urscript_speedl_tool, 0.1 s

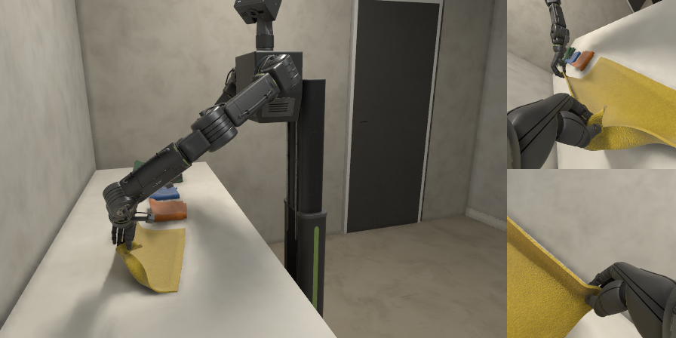R -475 458 1278, -37 89 -27, -82 -45 -35, 0, tips 13 41 101, 18 50 106, 3 46 105, -10 42 103, -23 44 92. L -369 453 923, -18 98 -3, 15 0 -99, 0, tips 18 -40 101, 17 -53 106, 3 -46 104, -11 -43 103, -23 -44 91. Base. Camera 1372, 0 24 97, 100 2 0

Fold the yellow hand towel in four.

speedl(in_tool([0.008, -0.023, -0.012, 0.02, -0.02, 0.04]), a=5) # right
rq_move(255) # right
set_thumb([0.000, 0.000, 0.000]) # right
set_index([0.000, 0.000, 0.000]) # right
set_middle([0.000, 0.000, 0.000]) # right
set_ring([0.000, 0.000, 0.000]) # right
set_little([0.000, 0.000, 0.000]) # right
speedl(in_tool([0.016, -0.005, -0.006, -0.04, 0.04, 0.05]), a=5) # left
rq_move(255) # left
set_thumb([0.000, 0.000, 0.000]) # left
set_index([0.000, 0.000, 0.000]) # left
set_middle([0.000, 0.000, 0.000]) # left
set_ring([0.000, 0.000, 0.000]) # left
set_little([0.000, 0.000, 0.000]) # left
set_base([0.000, 0.000, 0.00])
